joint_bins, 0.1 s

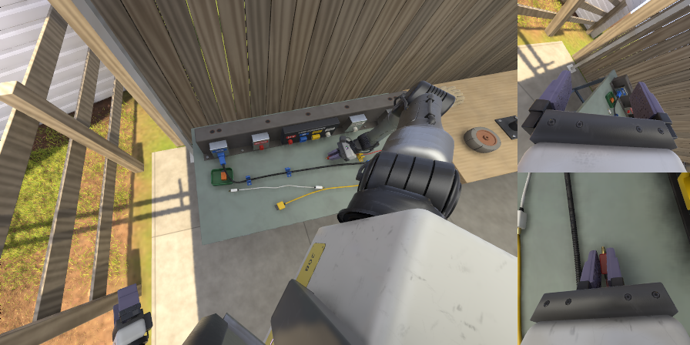R joints -26 75 -62 65 -145 -55 10, 88 -599 23, 55 48 -68, 65 -76 0, 13. L joints -17 6 18 131 -123 52 4, 412 276 280, 88 -41 -24, -14 -70 70, 94. Torso joints 576. Base. Head -57 69. Camera 190 -47 839, 20 -30 -93, -84 -54 0

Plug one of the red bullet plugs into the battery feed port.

123 135 129 138 136 129 124 0 128 128 128 128 128 128 128 255 128 128 128 128 128 128
